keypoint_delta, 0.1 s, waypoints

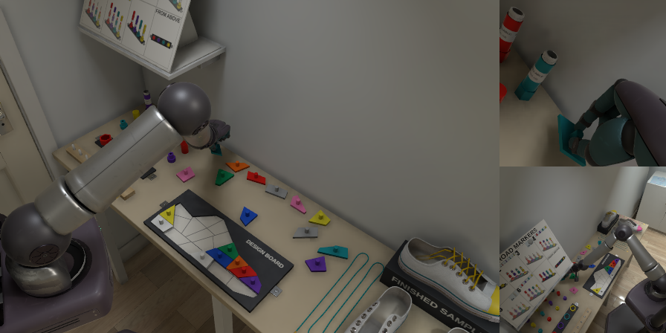R -108 885 1036, 7 96 25, 23 -26 94, 1, tips 15 35 125, 16 57 126, 7 45 65, -10 41 58, -22 41 52. Camera 955, 0 69 72, 100 -1 0

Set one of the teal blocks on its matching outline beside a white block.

R488498396501503488494502498t501509498i501490497m500500500r500501499l501499501
